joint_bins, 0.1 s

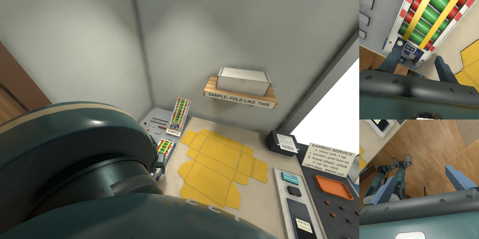R joints 30 107 -6 123 -64 102 -150, 284 -395 400, 0 0 -100, 0 -100 0, 110. L joints -41 28 17 135 -148 96 55, 186 343 40, 1 0 -100, 71 -70 0, 75. Torso joints 478. Base. Head 47 41. Camera 87 61 612, 51 55 -66, 73 -68 0

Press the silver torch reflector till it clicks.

128 128 128 128 128 128 128 255 129 129 128 127 129 128 128 173 128 128 128 128 128 128
